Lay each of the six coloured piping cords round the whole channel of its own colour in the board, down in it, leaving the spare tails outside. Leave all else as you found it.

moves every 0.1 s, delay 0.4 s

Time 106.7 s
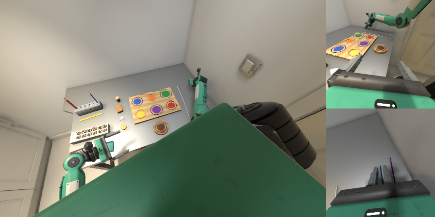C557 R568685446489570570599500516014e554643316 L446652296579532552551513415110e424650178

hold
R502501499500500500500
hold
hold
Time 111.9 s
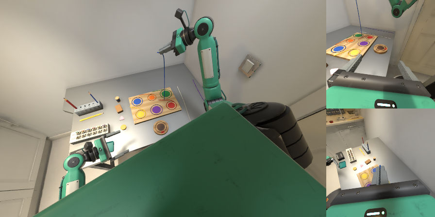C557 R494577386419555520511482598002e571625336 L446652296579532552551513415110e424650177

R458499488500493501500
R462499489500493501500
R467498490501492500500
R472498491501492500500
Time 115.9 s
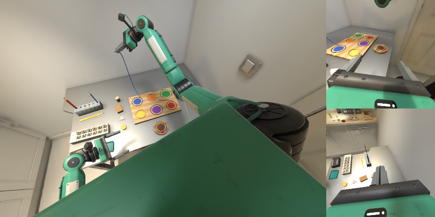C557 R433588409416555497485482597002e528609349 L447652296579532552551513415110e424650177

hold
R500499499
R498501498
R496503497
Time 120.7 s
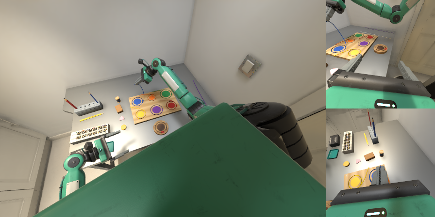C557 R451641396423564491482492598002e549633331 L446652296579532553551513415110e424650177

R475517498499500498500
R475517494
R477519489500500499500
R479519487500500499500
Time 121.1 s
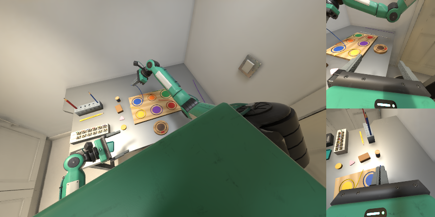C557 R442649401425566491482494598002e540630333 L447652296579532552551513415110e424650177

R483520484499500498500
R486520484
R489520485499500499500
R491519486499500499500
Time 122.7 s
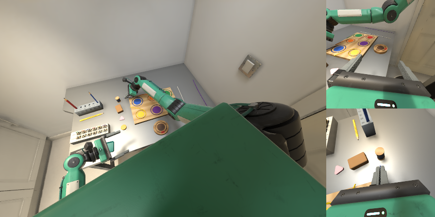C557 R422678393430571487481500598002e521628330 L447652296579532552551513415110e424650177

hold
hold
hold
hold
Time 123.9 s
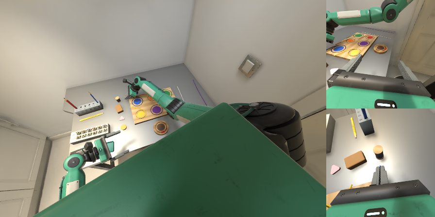C557 R421680394430571487482500598002e519627330 L447652296579532552551513415110e424650177

hold
hold
hold
R505491497
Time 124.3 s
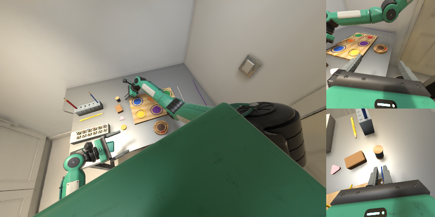C557 R422680393430571487482500598015e519627330 L447652296579532552551513415110e424650177

R512482495
R522476492500501500500e529514497
R531475489500503500500
R540481486500507500500
R547489484499512500500
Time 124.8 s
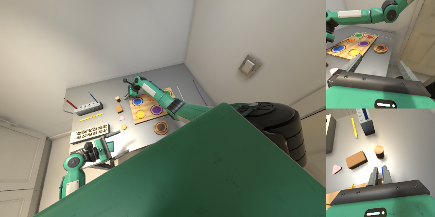C557 R423678393430571487482500598015e521628330 L447652296579532552551513415110e424650177

R551496482499514500500
R553499482500514501500
R554501482500514501500
R554501482500515500500
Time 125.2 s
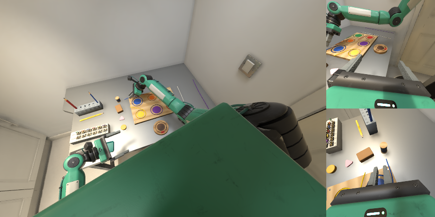C557 R436670388430571493489499599015e536635325 L447652296579532552551513415110e424650177

R553501483500515500500
R554501483499515500500
R554502483499514500500
R554501482500514500500
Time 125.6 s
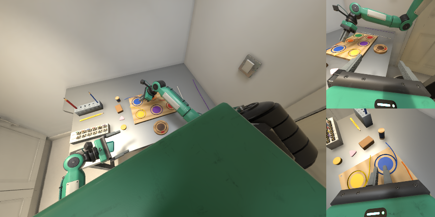C557 R458669381430571507510499599015e557645311 L446652296579532552551513415110e424650177

R554501482500515500500e537499456
R554501482500515500500
R554501483500514500500
R554501483500514500500e517496446
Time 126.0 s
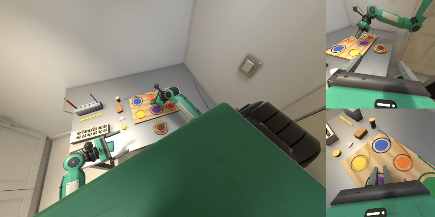C557 R483670373433571524533500594015e578649289 L446652296579532552551513415110e424650177

R554501482500515500500e506497441
R554502482500515500500e506494443
R554501482500515500500e507490447
R555501483500515500500e495491446
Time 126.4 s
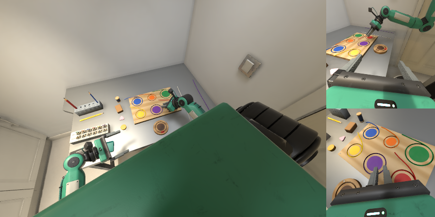C557 R503670366439571535550500587015e588648275 L446652296579532552551513415110e423650178

R555501482500515499500e491490447
R555502481500514499500
R555502482500514500500
R555501482501515500500
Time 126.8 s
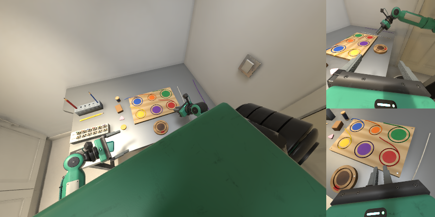C557 R526671359448571548567500574015e592645251 L446652297579532552551513415110e423650178

R555501482501515500500
R555501481500515500500
R555501482500515500500e485489469
R555501482500515499500e481491472
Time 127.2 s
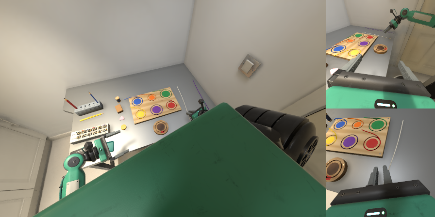C557 R549672351459571557581500558015e591639231 L446652297579532552551513415110e423650178

R553502482500514499500e488489477
R550501483500513500500e486492482
R544501485500512500500e480500487
R536501487500510500500e484500491
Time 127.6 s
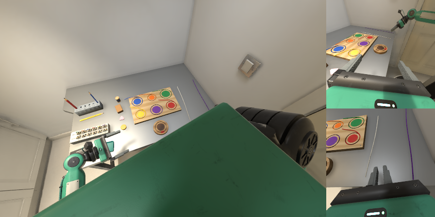C557 R572672343472570565592500539015e588632216 L446652297579532552551513415110e423650178

R527501490500507500500
R520500493500505499500
R512500496500503499500
hold
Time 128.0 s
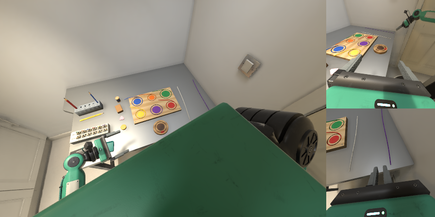C557 R592672336484571569598500522015e582629208 L446652297579532552551513415110e423650178

hold
hold
hold
hold
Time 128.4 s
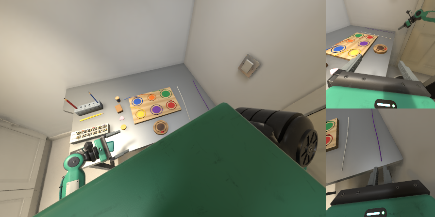C557 R599673334489571570599500516015e580628206 L446652297579532552551513415110e423650178

R499500501
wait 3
R499503506
R498507514
R497511522
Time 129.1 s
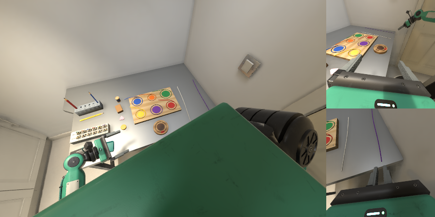C557 R599673334489571570599500516015e580628207 L446652297579532552551513415110e423650178

R497514527
R496515529
R496515527
R497514520
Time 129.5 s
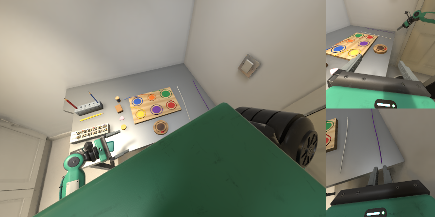C557 R598675338489571570599500516015e580630209 L446652297579532553551513415110e423650178

R498514513
R500513506e501503507
R500510501
R501506499
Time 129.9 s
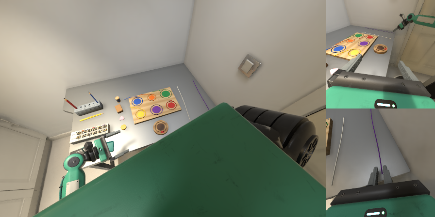C557 R597681350489571570599500516015e580638220 L446652297579532552551513415110e423650178

R500505499
R500505499499500500495
hold
R502505499499501500497
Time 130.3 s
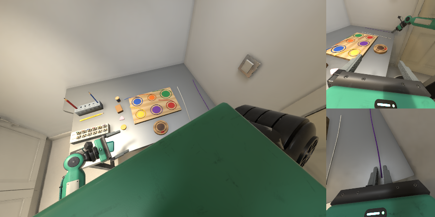C557 R597686352489570570599500516015e581640224 L446652297579532553551513415110e423650178

hold
R502505500499500500497
hold
hold
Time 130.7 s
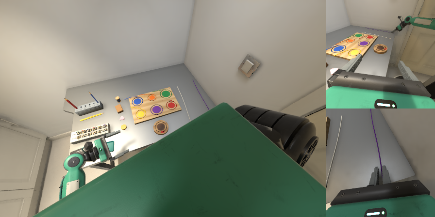C557 R597686352488570570599500516007e581640224 L446652297579532553551513415110e424650178

hold
R502505499499501500497
hold
hold
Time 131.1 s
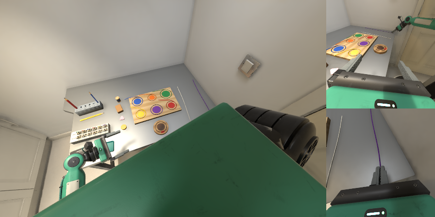C557 R597686353488570571599500516002e581640224 L446652297579532553551513415110e424650179

R500490501
R497475503499499500500
R493463508501496500504
R489462509503494500500e517496505
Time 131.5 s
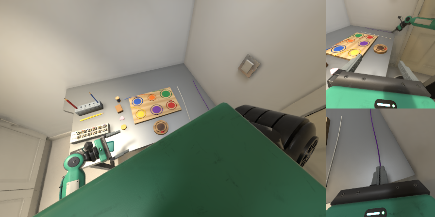C557 R597685352489570571599500516001e581640224 L446652297579532553551513415110e424650178

R486461512504492501500
R483461515505491501500
R482459518505491501500
R480458519504491502500
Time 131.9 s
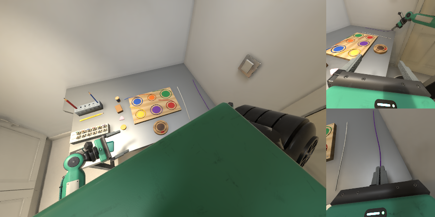C557 R595675354486570570598500519002e582640225 L446652297579532552551513415110e423650178

R479456521504491502500
R479456521504491502500e522500530
R479455521504492502500e522499533
R480455521504492502500e521498536
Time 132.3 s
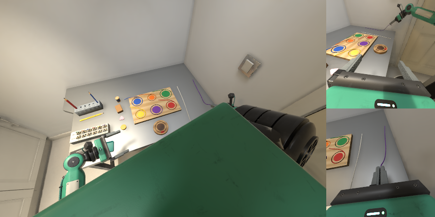C557 R588658361477565572595500531002e589639229 L446652297579532552551513415110e423650178

R482454521505492501500
R484453519506492499500
R487453517506493498500
R489453515506495498500
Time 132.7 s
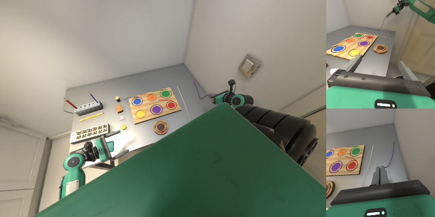C557 R579640370466560572591500542002e598639242 L446652297579532552551513415110e423650178

R493453512506497499500e515492532
R496454510507498499500e514491529
R498454507507499499500e513490527
R500455507506501498500e509491529
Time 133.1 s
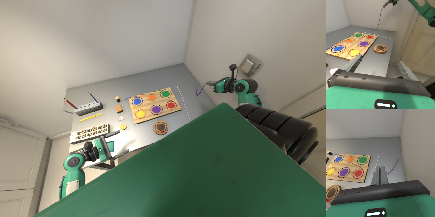C557 R573621379459555573585495552002e606638258 L446652297579532552551513415110e423650178

R501461514506502498500e496499537
R502467523506504498500e481508545
R501469526506505498500e473510549
R501467524506506497500e471507549
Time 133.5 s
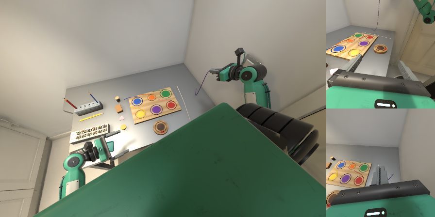C557 R571599384459549577584488552002e613633274 L446652297579532552551513415110e423650178

R501468522505507496500e472502549
R501470520503506496500e476496548
R498472520502504496500e489488542
R494474519502500496500e502481533
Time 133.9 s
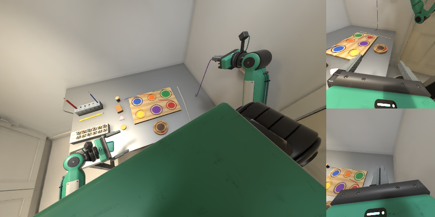C557 R572588393464544582586482547002e607635288 L446652296579532552551513415110e423650178

R489480508502494496500
R484486496502487496500
R480493489502483496500
R476497487502482498500
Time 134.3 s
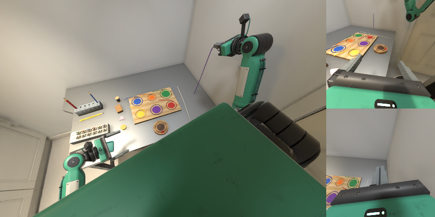C557 R572576402473543586588475540002e599633308 L446652296579532552551513415110e423650177

R470500485501481499500
R465501483501480499500
R461501481501480499500
R458500480501481499500
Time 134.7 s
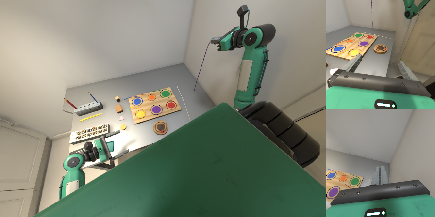C557 R565571402460542581578469555002e601628313 L446652296579532552551513415110e423650178

R456498479501481499500
R455498479501480499500
R455499479500480499500
R456499479500481499500
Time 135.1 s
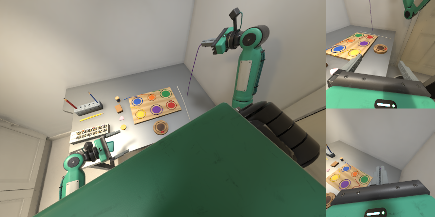C557 R547572394437542566557467575002e599629315 L446652296579532552551513415110e423650177

R456499479500481499500
R455499479499481499500
R455498480499480499500
R455498480499480499500
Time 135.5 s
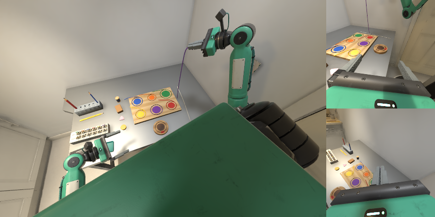C557 R528572386422543546533465588002e597627320 L446652296579532552551513415110e423650177

R455499480499481499500
R456499479499482499500
R459498480498484499500
R462498482498487499500
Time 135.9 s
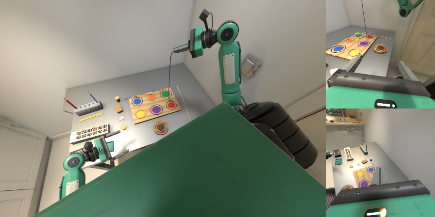C557 R512572380414545525510466594002e593625326 L446652296579532552551513415110e423650177

R467499485499490499500e473498513
R472499486500492500500e475499510
R477498488499495500500
R481499490499499499500
